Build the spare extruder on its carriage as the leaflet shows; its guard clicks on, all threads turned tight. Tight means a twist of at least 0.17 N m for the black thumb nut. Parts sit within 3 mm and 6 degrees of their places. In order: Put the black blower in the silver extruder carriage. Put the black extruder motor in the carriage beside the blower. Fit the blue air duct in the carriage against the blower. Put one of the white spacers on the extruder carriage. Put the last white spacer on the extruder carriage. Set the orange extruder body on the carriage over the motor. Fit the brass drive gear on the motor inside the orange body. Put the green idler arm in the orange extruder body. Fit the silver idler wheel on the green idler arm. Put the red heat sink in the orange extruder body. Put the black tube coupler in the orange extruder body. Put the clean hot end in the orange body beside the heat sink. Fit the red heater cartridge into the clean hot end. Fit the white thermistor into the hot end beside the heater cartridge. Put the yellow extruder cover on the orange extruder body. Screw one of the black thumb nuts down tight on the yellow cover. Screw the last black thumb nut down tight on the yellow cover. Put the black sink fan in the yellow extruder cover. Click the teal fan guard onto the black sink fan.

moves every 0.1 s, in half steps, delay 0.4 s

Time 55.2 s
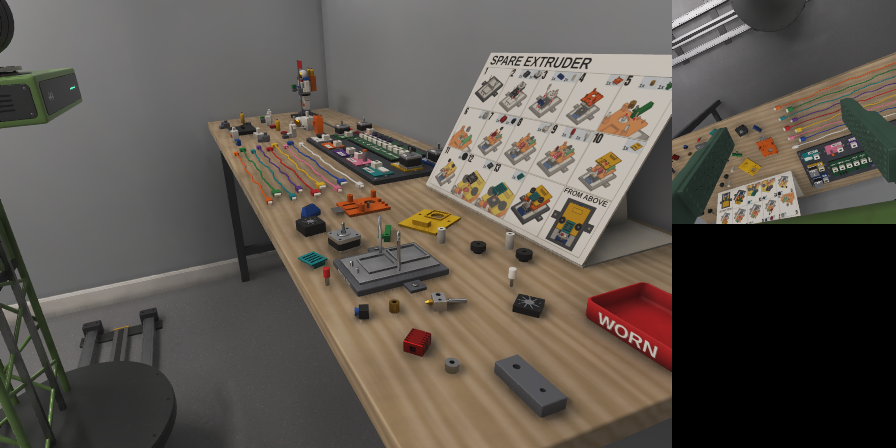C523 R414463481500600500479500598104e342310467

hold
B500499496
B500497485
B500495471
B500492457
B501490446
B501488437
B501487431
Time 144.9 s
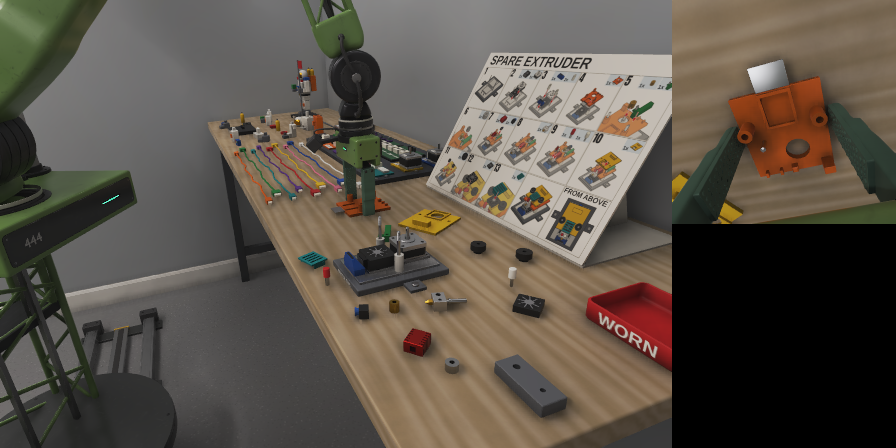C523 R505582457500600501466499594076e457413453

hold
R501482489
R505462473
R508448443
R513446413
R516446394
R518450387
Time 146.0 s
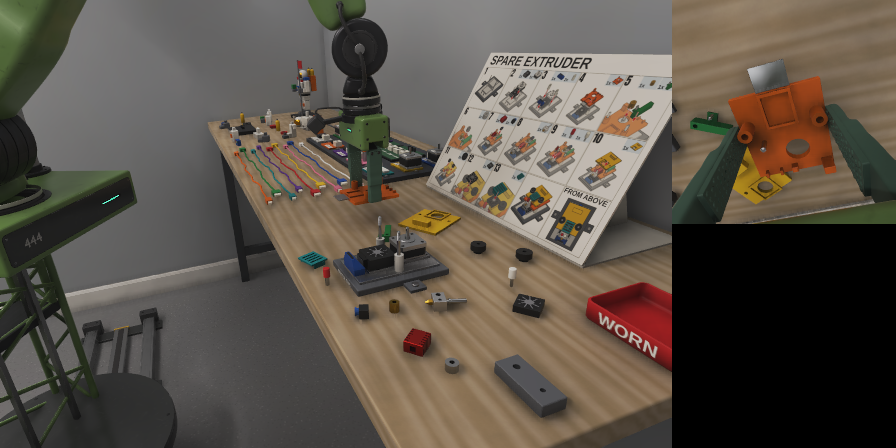C523 R508569439500600501466499594075e450406440

R515492396
R513506416
R508516448
R506522475
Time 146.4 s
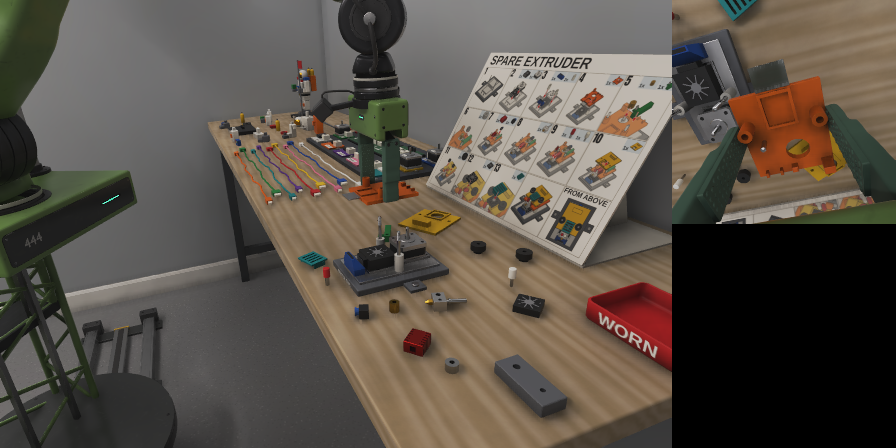C523 R512560413500600501466499594075e445404424

R503516490
hold
hold
hold
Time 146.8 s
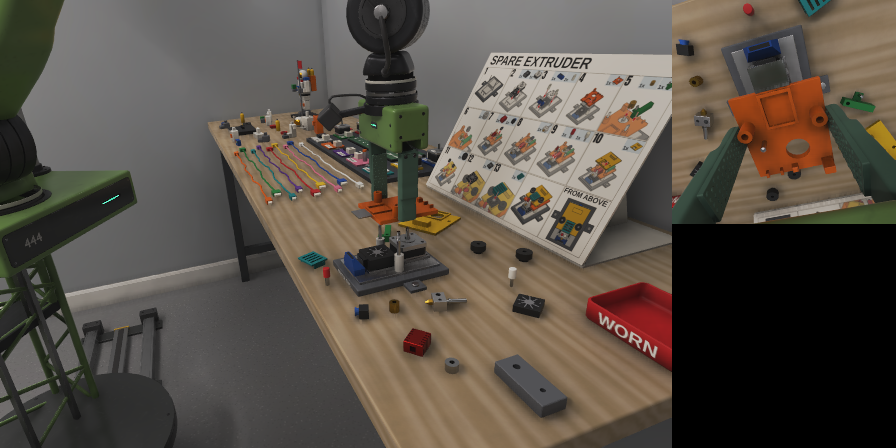C523 R515561394500600501466499594075e446407413

hold
R500500503
R500502503
R500506500
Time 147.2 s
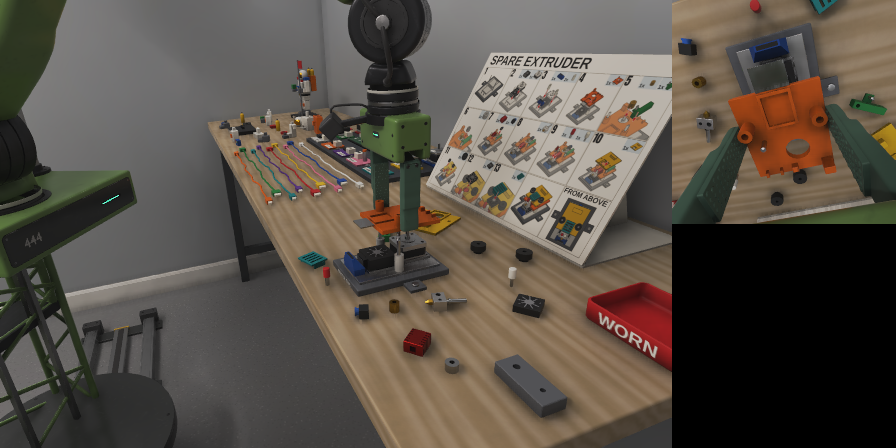C523 R515563393500600500466500594075e447408412

R500510500
R500512500
R500512500
R500510500
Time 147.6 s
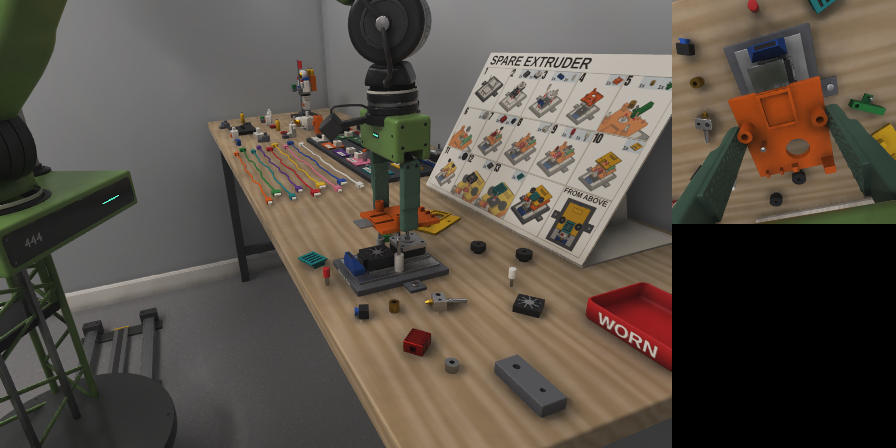C523 R515563393500600500466500594075e448408412

R500510500
R500512500
R500512500
R500510500
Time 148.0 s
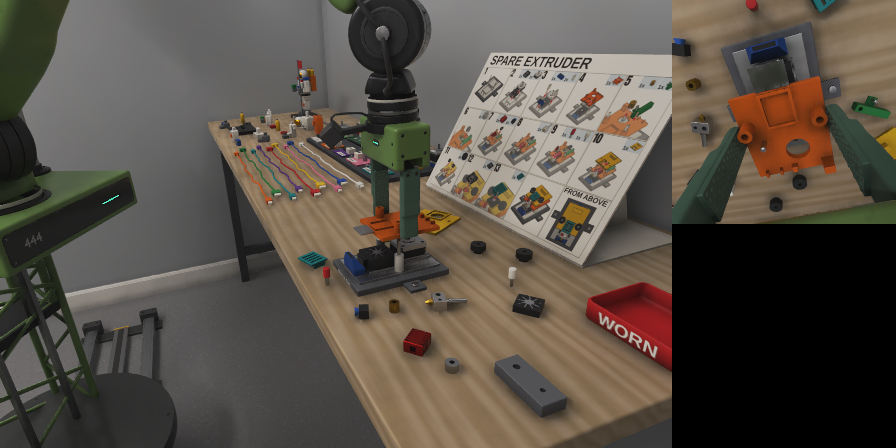C523 R515566393500600500466500594075e449409412

R500510500
R500512500
R500512500
R500510500
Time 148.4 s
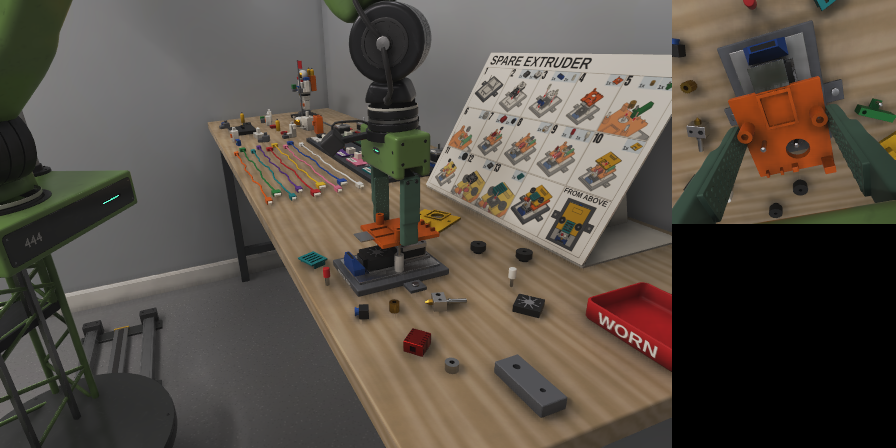C523 R515568393500600500466499594075e450411411

R500510500
R500510500
R500508500
hold
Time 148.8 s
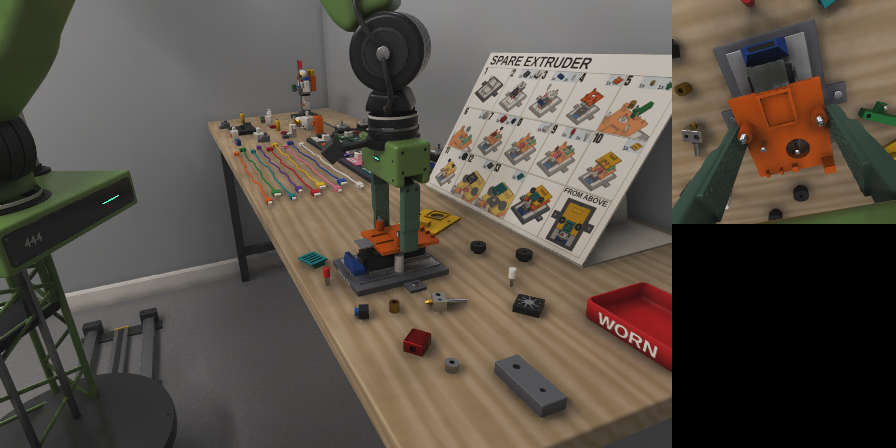C523 R515571393500600500466500594075e452412411

hold
R500502500500500500510
R500502500500500500507
hold
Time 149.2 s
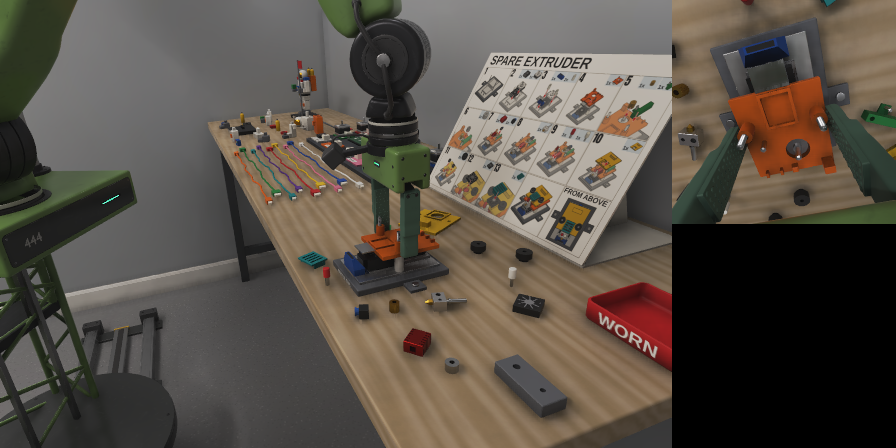C523 R515573393500600500466500594075e453413411

hold
R500496500
R500482500
R500466500
R500452500
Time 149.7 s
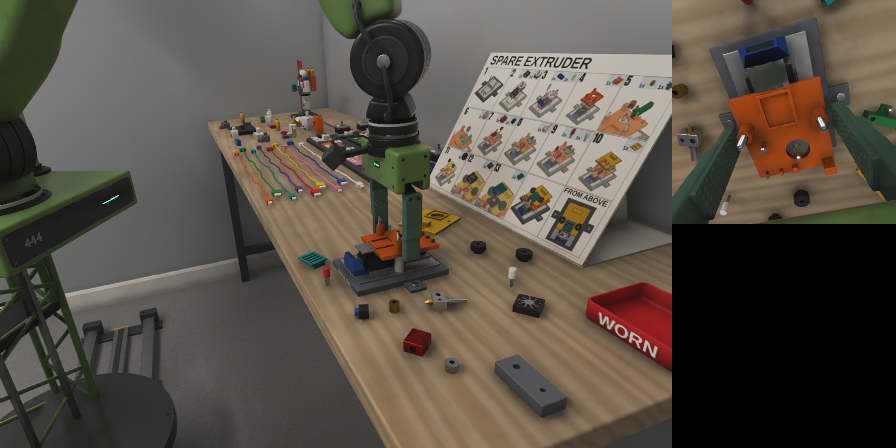C523 R515573393500600500466500594085e453413411

R500450497
R497458487
R498470468500500500460
R493490437500500500460
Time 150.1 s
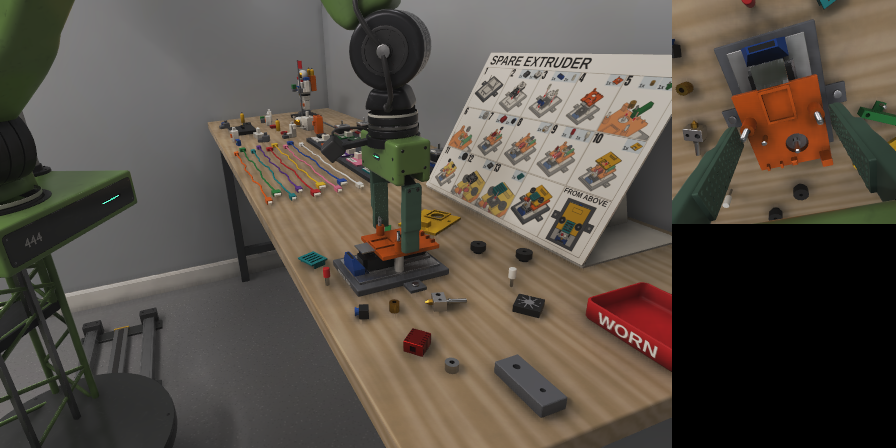C523 R515569393500600501466499594082e451411411

R489510412500498500460
R489538405498500501460
R489558415498500501467
R493570442
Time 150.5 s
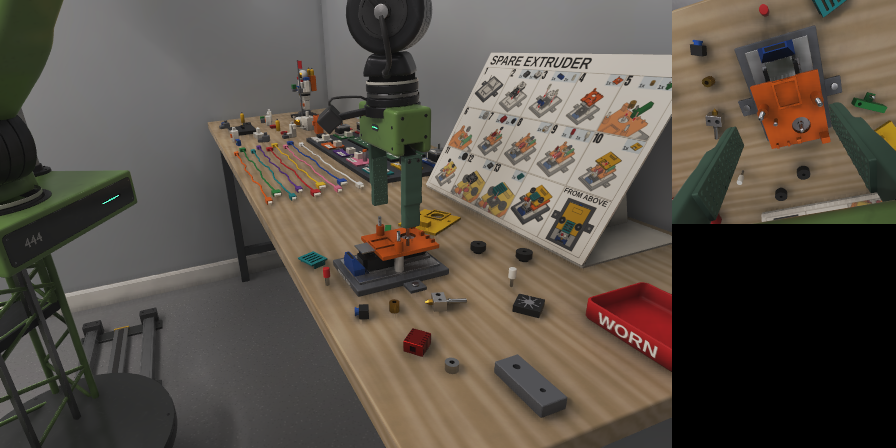C523 R515560390500600500466500594081e445406411

R495568468
R499554488
R500536497
R498518501
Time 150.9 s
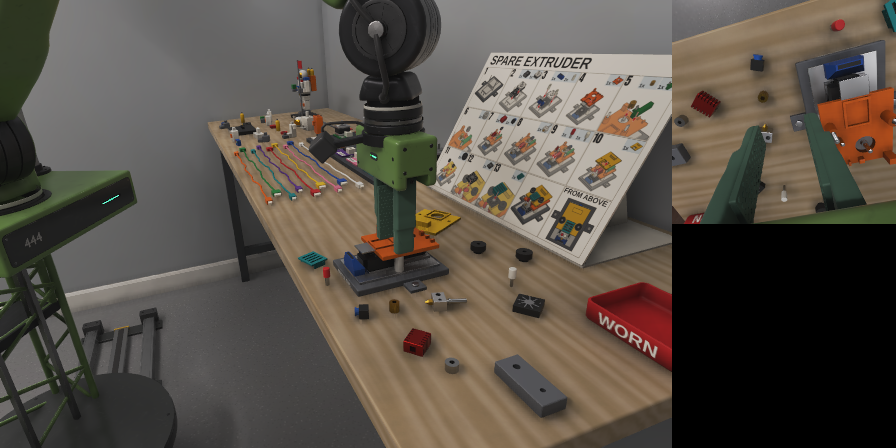C523 R512567370499600500466500594030e447412398

hold
R500498500
hold
hold
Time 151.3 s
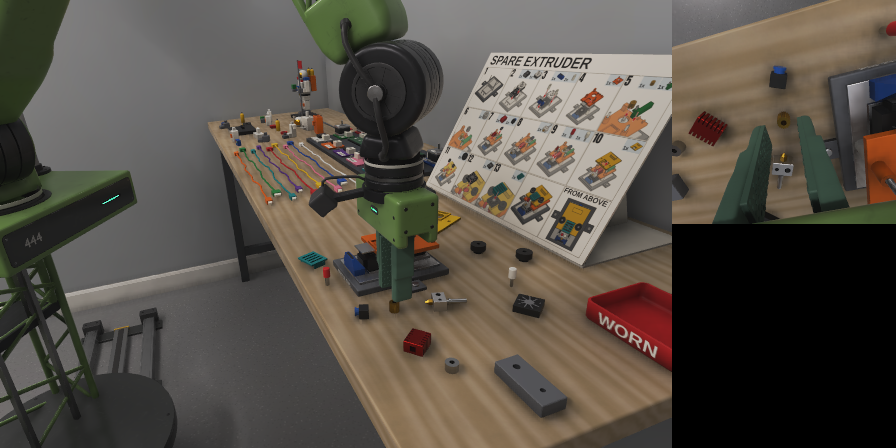C523 R512579366499600500466500594025e453420392

R500502500
R500510500
R499518498500500497500
R499520498
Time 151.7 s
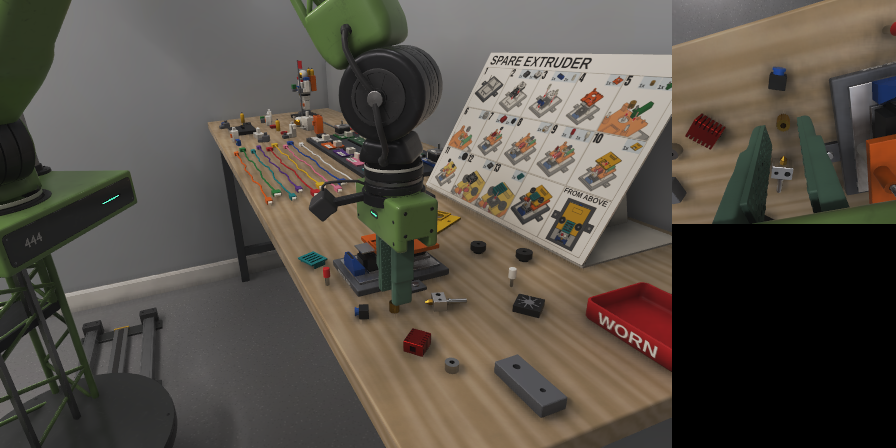C523 R512579366499600500466500594025e453420392

R500518500500500500500
hold
hold
hold
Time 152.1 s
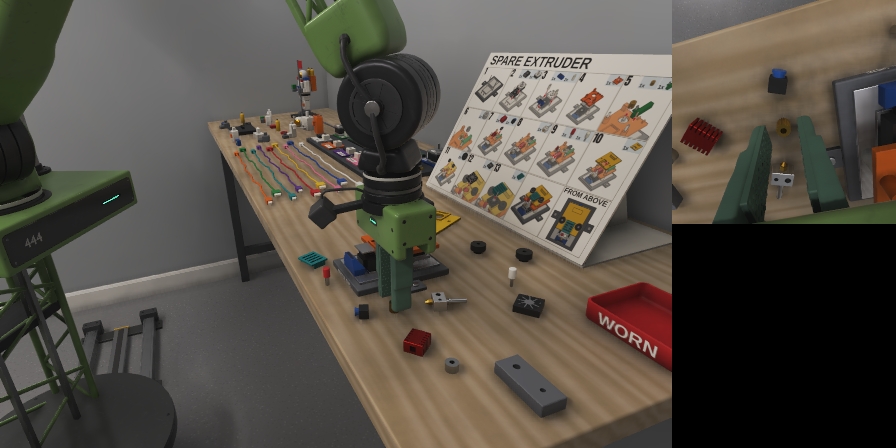C523 R512582366501600500466500594025e454421392

R500502500500500500483
hold
hold
hold
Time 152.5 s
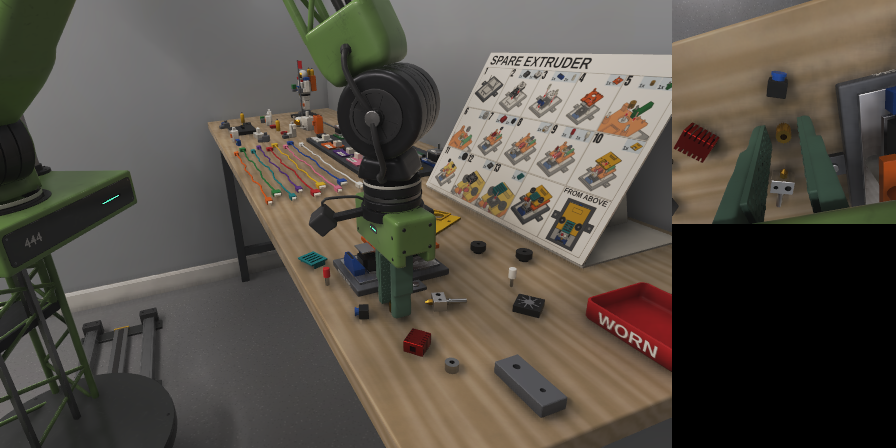C523 R512584366500600500466500594025e455423391

hold
hold
hold
hold
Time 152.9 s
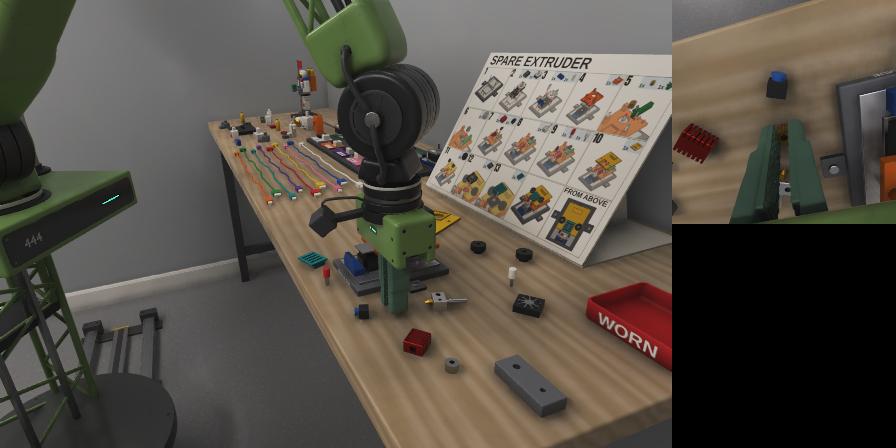C523 R512584366500600500466500594010e456423391

R501474502
R502446506
R507420528
R515412552
R521428582
R529458602
R531494601
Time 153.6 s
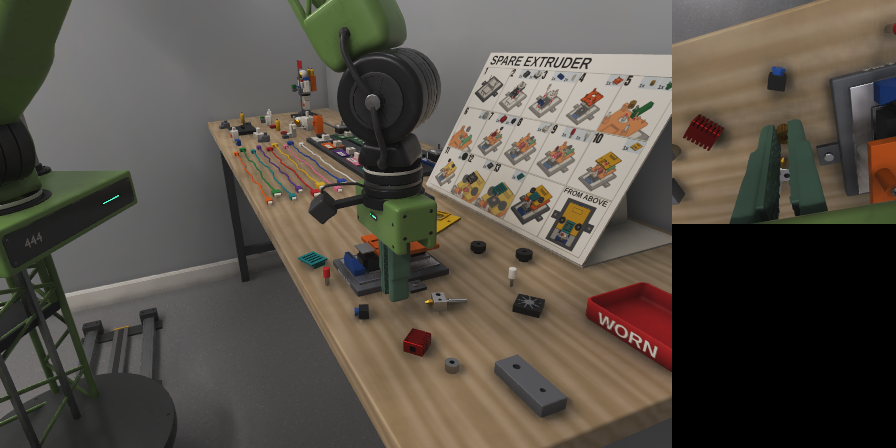C523 R512578367500600500466500594010e453419393

R523516584
R515528555
R508528529
R503518510
